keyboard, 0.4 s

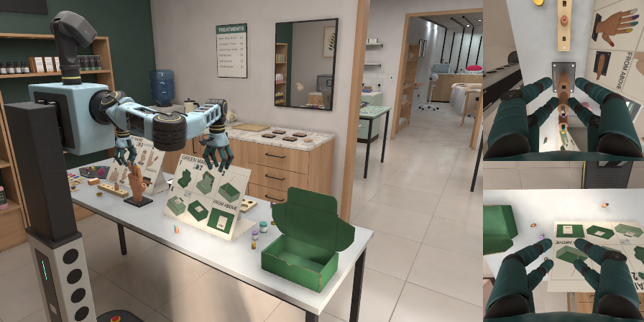R -94 401 1202, 0 100 0, -80 0 59, 31, tips 19 -24 131, 19 24 131, -19 24 131, -19 -24 131. L -590 509 1611, 0 100 0, 59 0 80, 32, tips 19 24 131, 19 -24 131, -19 -14 134, -19 14 133. Base. Camera 1515, 0 30 95, 100 1 0

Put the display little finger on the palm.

L> d1 f9 w1 e1 j1
